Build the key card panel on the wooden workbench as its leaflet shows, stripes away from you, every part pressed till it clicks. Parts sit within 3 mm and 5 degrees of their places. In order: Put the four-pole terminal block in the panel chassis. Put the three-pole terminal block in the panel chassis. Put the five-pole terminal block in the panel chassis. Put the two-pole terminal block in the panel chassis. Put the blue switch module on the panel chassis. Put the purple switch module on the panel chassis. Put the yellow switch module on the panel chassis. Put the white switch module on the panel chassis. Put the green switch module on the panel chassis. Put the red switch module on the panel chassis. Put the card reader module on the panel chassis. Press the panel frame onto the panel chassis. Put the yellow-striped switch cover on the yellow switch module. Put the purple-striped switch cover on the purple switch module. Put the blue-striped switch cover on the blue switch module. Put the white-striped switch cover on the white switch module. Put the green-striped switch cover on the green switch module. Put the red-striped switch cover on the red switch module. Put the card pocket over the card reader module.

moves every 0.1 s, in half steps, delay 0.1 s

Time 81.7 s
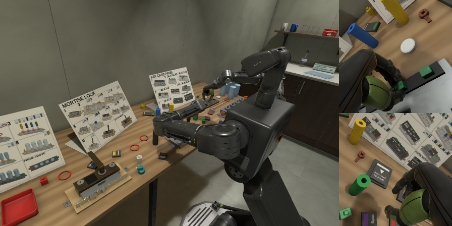C531 R578641547500600499430500571014t515527624i515567625m506544574r490540566l478539560e672592519 L533671501498600499574501433012t515468624i524442625m506441625r490457556l478459551e502622426

R548524578502502500500
R548524578502504500500
R549524580 L501494496
R549522580502504502500 L501480496i499498500m500498500r500501502l500501501
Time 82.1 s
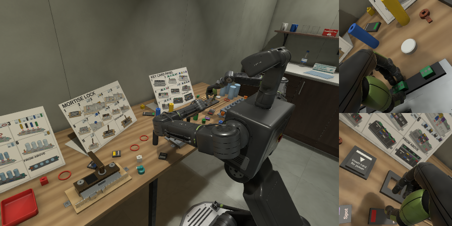C531 R589647564500600499432501573014t515527624i515567625m506544574r490540566l478539560e676595517 L533671501498600499574501433017t515470624i524439625m506438625r490457556l478459551e502622426

R548522578502504502500 L499466496r500502506l501502505
R548524578e491496504 L495456485i500498500r500501504l500501504
R549524580502504500500 L487454468i500498501m501499501
R548520578502504500500 L476462442r500500502l500500502
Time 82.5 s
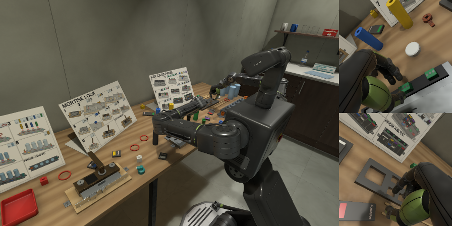C531 R600652583500600500433500574014t515527624i515567625m506544574r490540566l478539560e675595517 L532664499498600499574501433019t515471624i524437625m506436625r490459561l478460555e499618424

R550522576502504500500 L465474419e452488444
R543518569 L461480408500500498500r500500502
R539516560502502500500 L461482406r500500502l501500502
R530512545 L461484406r500500502
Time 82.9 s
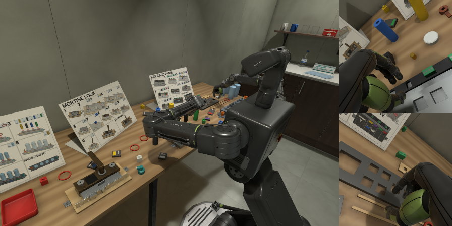C531 R610658599500600500435500576014t515527624i515567625m506544574r490540566l478539560e669596521 L525658481499600500574501433020t515471624i524436626m507436626r490459563l478460557e488617409

R521508533502502500500 L461486406500500498500r500500502e460490412
R511502514 L461486406l500500501
L461486406r500501501
R500496498 L466488413
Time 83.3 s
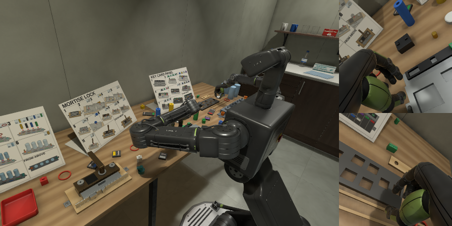C531 R614660605500600500435500576014t515527624i515567625m506544574r490540566l478539560e666597522 L516655461499600500574501433020t515471624i524436626m507436626r490459565l479460559e480615388

L470488424r500501501
L476490444500502498500
L482494461
L492496479
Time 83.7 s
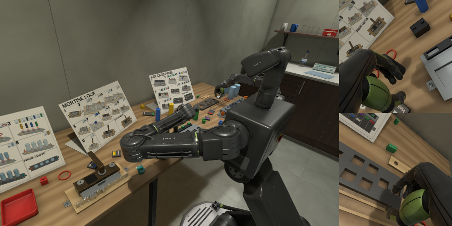C531 R613660605500600500435500576014t515527624i515567625m506544574r490540566l478539560e665597522 L510653447500600500574500432020t515471624i524436626m507436626r490460566l478460559e478613371

hold
L500498498
hold
B500499501
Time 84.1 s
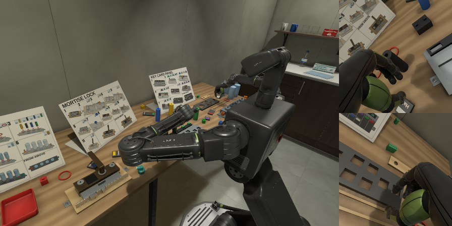C531 R614660606500600500436500576014t515527624i515567625m506544574r490540566l478539560e665597522 L509653445500600500574500432020t515471624i524436626m507436626r490460566l478460559e478613370

B502493508
B505481521
B508468535
B510458546
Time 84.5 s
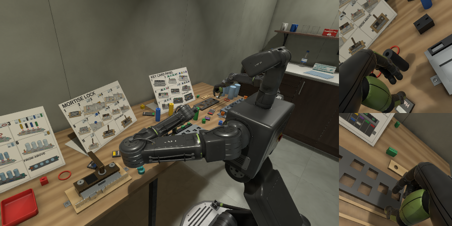C531 R607659610500600501432499574014t515527624i515567625m506544574r490540566l478539560e662597533 L510653445501600501577500436020t515471624i524436626m507436626r490460566l478460559e484613370

B512452551
B513451552
B512456548
B509465540
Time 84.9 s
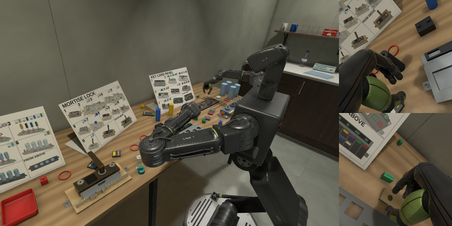C531 R586660629500600500422500562014t515527624i515567625m506544574r490540566l478539560e651597560 L516652451500600500586500448020t515471624i524436626m507436626r490460566l478460559e501613371

B506476528
B503489513
hold
hold
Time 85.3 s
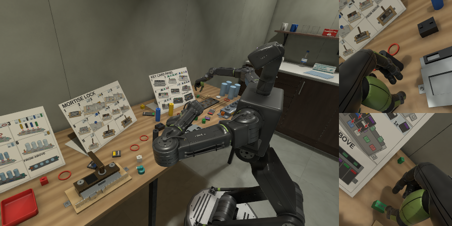C531 R575660635500600500418500557014t515527624i515567625m506544574r490540566l478539560e647597568 L517653452500600500589500454020t515471624i524436626m507436626r490460566l478460559e507613370

hold
hold
hold
hold
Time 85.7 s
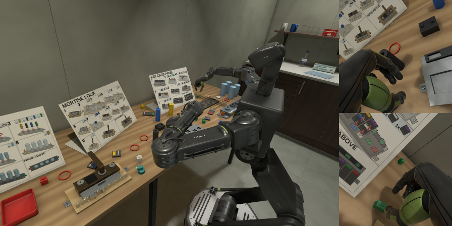C531 R575660634500600500418500557014t515527624i515567625m506544574r490540566l478539560e647597568 L516653452500600500589500454020t515471624i524436626m507436626r490460566l478460559e506613371

hold
hold
hold
R504508497
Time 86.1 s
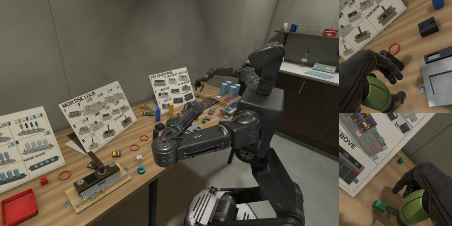C531 R575660634500600500418500557014t515527624i515567625m506544574r490540566l478539560e647597568 L517652452500600500589500454020t515471624i524436626m507436626r490460566l478460559e506613371

R506522499
R506528499
R506530499
R504530497
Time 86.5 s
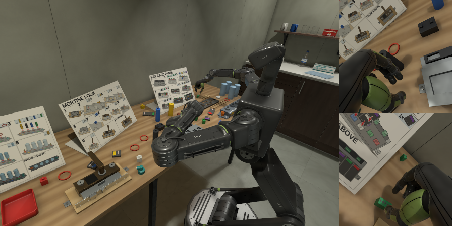C531 R576665634500600500418500557014t515527624i515567625m506544574r490540566l478539560e646599568 L517653452500600500589500454020t515471624i524436626m507436626r490460566l478460559e506613371

R501528496
R500518498
R500510498
R502504498
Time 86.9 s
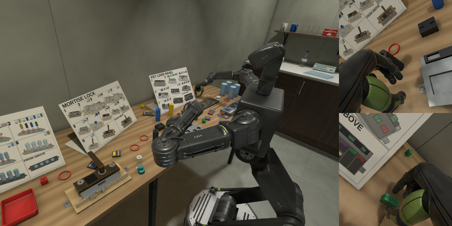C531 R576671634500600500418500557014t515527624i515567625m506544574r490540566l478539560e645601568 L517653452500600500589500454020t515471624i524436626m507436626r490460566l478460559e506613371

hold
hold
Rt500503500i500496500
hold
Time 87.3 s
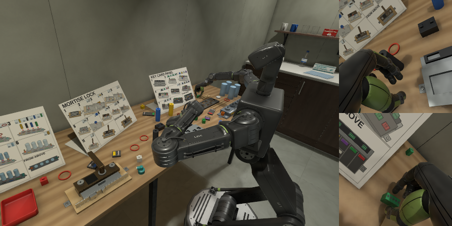C531 R576672634500600500418500557013t515527624i515566625m506544574r490540566l478539560e645601568 L517653452500600500589500454020t515471624i524436626m507436626r490460566l478460559e506613371

Ri500496500
Rt500503500i500496500
Ri500496500
Ri500496500
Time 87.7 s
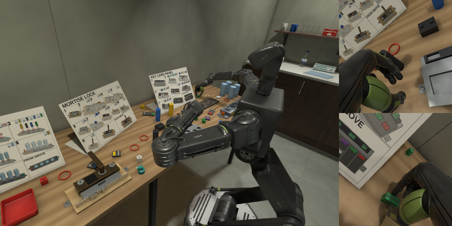C531 R576672634500600500418500557006t515531624i515561625m506544574r490540566l478539560e645601568 L517653452500600500589500454020t515471624i524436626m507436626r490460566l478460559e506613371

Rt500503500i501496500
Ri501496500
Rt500498501i500499500
Rt501506498i501492497m500499499r500500499l501500499
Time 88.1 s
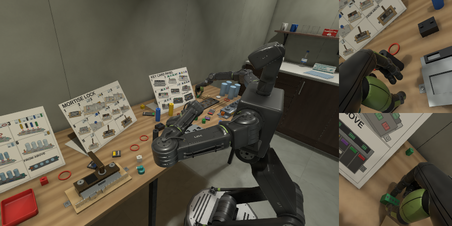C531 R576672634500600500418500557005t515532624i516559626m506544574r490540566l478539560e645601568 L517653452500600500589500454020t515471624i524436626m507436626r490460566l478460559e506613371

Rt501514495i502485494m500500497r500500497l501500497
Rt502521492i503481492
Rt502520493m500500497r500500497l501500497
Rm500500497r500500497l501501497
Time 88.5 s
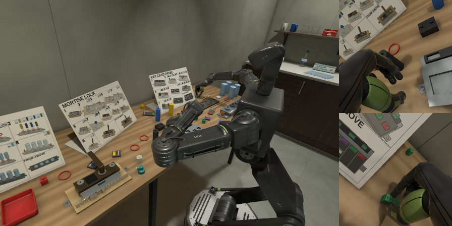C531 R576672634500600500418500557002t515533623i516557625m506544571r490540563l479539557e645601568 L517653452500600500589500454020t515471624i524436626m507436626r490460566l478460559e506613371

Rm500500497r500500497
Rm500500497r500500497l500500498
Rm500500497r500500497l500500498
R500494498 L499494496
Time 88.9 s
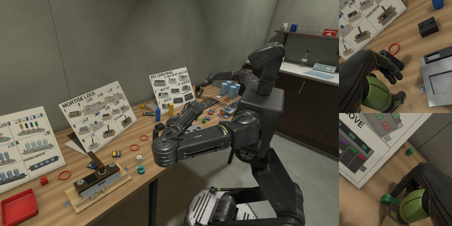C531 R576672634500600500418500557002t515533624i516557625m507544568r490540560l479539554e645601568 L517653452500600500589500454020t515471624i524436626m507436626r490460566l478460559e506613371

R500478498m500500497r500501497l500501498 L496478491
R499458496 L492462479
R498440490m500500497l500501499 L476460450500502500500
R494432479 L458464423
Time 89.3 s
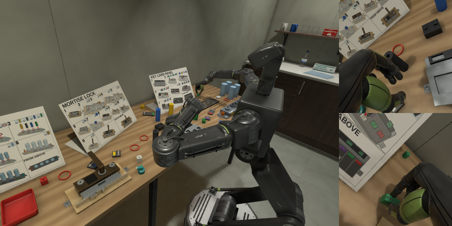C531 R576664634500600500418500557002t515533624i516557625m507544564r490541557l479541552e647599568 L514646447500600500589500454020t515471624i524436626m507436626r490460566l478460559e508609364

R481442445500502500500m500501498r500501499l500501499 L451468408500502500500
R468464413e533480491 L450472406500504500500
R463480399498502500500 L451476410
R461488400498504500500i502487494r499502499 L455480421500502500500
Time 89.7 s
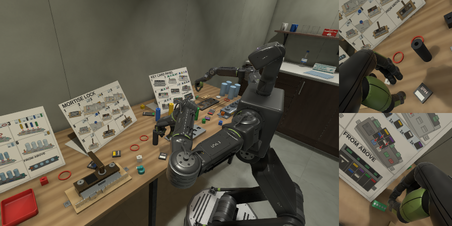C531 R570655618500600501418499558000t515540622i517550623m507545563r490542556l478541551e655595566 L503640427500600500588500452020t515471624i524436626m507436626r490460566l478460559e524603339

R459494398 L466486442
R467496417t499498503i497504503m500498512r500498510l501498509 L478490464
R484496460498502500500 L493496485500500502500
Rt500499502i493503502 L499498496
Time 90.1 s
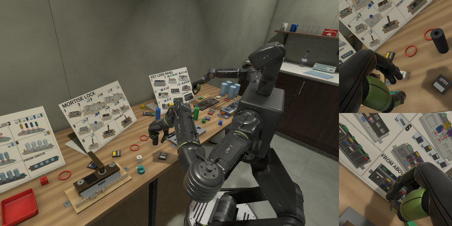C531 R563654602500600500420500559000t514539624i519553625m507543572r490540564l479539558e656595566 L498638418500600500587500451020t515471624i524436626m507436626r490460566l478460559e532600331

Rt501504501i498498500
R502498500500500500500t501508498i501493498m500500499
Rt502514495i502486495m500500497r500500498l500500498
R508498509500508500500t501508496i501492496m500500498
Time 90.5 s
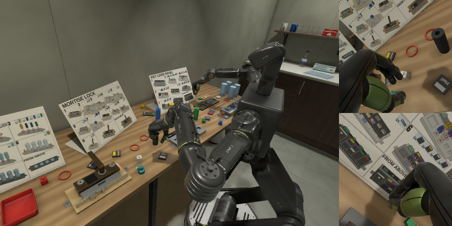C531 R563655602500600500420500560000t515541624i517551626m507543573r490540565l479539559e656595566 L498638418500600500587500451020t515471624i524436626m507436626r490460566l478460559e532600331

R517500523500518500500t501494499i500507499m499500500r500500499l500500499
R530502539500530500500t500481500i498521500m500500502r500500501l500500501
R542502555500542500500t500478501i498523501m500500502r500500502
R548504566500548500500
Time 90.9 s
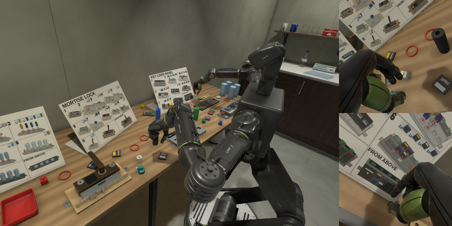C531 R569655610500600500435500576015t515526624i515568625m506543574r490540565l479539559e657596565 L498638418500600500587500451020t515471624i524436626m507436626r490460566l478460559e532600331

R550506567500552500500t500493500l500500501
R547510562500548498500
R539518553502540498500
R525524534502526500500
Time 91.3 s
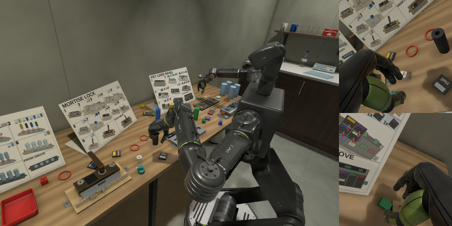C531 R579658624500600499466500594025t515519624i515575626m506543574r490540566l478539560e656596566 L498638418500600500587500451020t515471624i524436626m507436626r490460566l478460559e532600331

R511526514502512500500i500499500
R504520501
hold
hold
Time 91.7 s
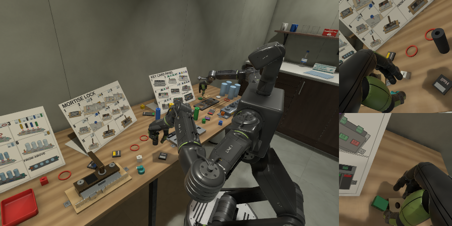C531 R581663626500600500471500596025t515519624i515574626m506543574r490540566l478539560e655597566 L498638418500600500587500451020t515471624i524436626m507436626r490460566l478460559e532600331

hold
hold
R498508498
R498520498
R498530498e484500503
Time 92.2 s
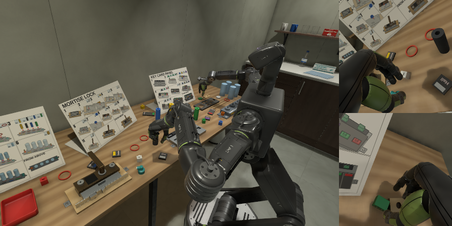C531 R580665626500600500471500596025t515519624i515574626m506543574r490540566l478539560e654598566 L498638418500600500587500451020t515471624i524436626m507436626r490460566l478460559e532600331

R498532498e486498503
R498530498
R502528498
R502520498
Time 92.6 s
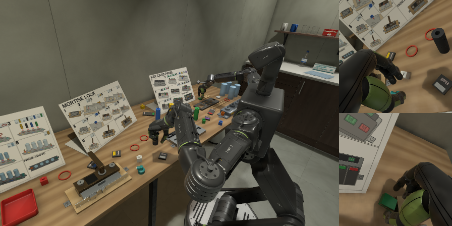C531 R580672626500600500471500596025t515519624i515574626m506543574r490540566l478539560e651598567 L498638418500600500587500451020t515471624i524436626m507436626r490460566l478460559e532600331

R502512498500500500500
hold
hold
Rt500506500i500493500
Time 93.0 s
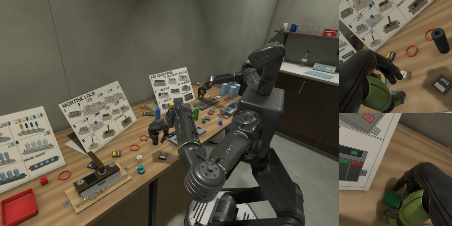C531 R580674626500600500470500596025t515519624i515574626m506543574r490540566l478539560e651598567 L498638418500600500587500451020t515471624i524436626m507436626r490460566l478460559e532600331

R500498500t500512500i500487500
Rt500512500i501487500
Rt500509500i501492499
Rt501502499i501494498
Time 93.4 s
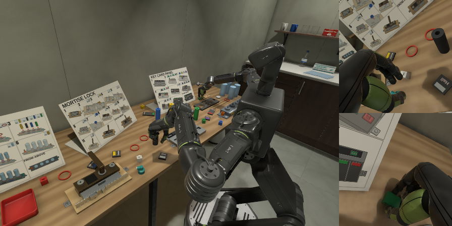C531 R580674626500600500471500596010t515528625i515564626m506543574r490540566l478539560e650598567 L498638418500600500587500451020t515471624i524436626m507436626r490460566l478460559e532600331

Rt501510497i502487496m500500498r500500498l501500498
Rt502518494i503480493m500500497r500500497
Rt502522493i503479492m500500497r500500497l501500497
Rt502522493i504479492m500500497r500500497
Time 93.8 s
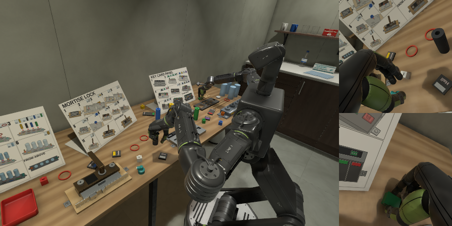C531 R580675626500600500471500596009t515528624i515561625m507543572r490540563l479539557e650598567 L498638418500600500587500451020t515471624i524436626m507436626r490460566l478460559e532600331

Rm500500497r500500497l500500498
Rm500500497r500500497l500500498
Rm500500497r500500497l500500498
hold
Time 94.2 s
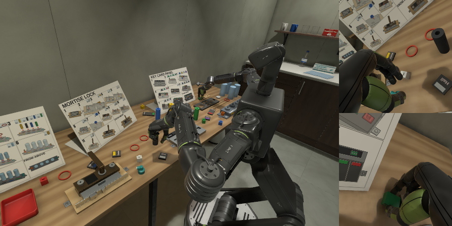C531 R580675626500600500471500596009t514529624i518562626m507544568r490540560l479540555e650598567 L498638418500600500587500451020t515471624i524436626m507436626r490460566l478460559e532600331

R500496498t503521493m500500497r500501497l500501498
R499490496500498500500
R499486494500496500500t504521493i501478492m500500497l500501498
R495486487500488500500
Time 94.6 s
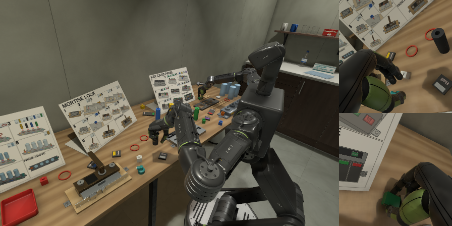C531 R580673625500600500469500595009t515529624i516562626m507544565r490541557l479541552e651598567 L498638418500600500587500451020t515471624i524436626m507436626r490460566l478460559e532600331

R487490478500478500500t504521493m500501498r499501499l500501498
R484498473500474500500
R487504474500474500500
R493508483500482500500t502521493r500502499
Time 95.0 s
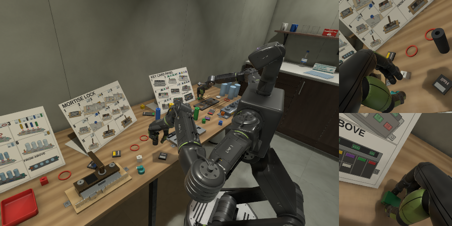C531 R577673620500600500453500588009t516529624i515562626m507545563r490541556l478542551e653598566 L498638418500600500587500451020t515471624i524436626m507436626r490460566l478460559e532600331

R496508493
hold
R500500498
hold
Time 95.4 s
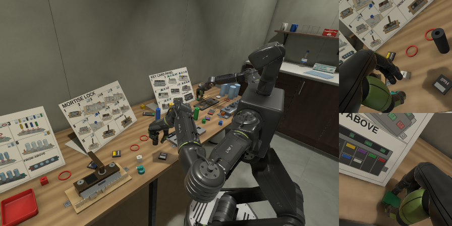C531 R576675620500600500450500587009t516529624i515562626m507545563r490543556l478542551e653599566 L498638418500600500587500451020t515471624i524436626m507436626r490460566l478460559e532600331

hold
Rt501516495i503483494
Rt500505499i501494499
Rt500499500i500501500
Rt500497500i499503500
Rt500495500i499505500
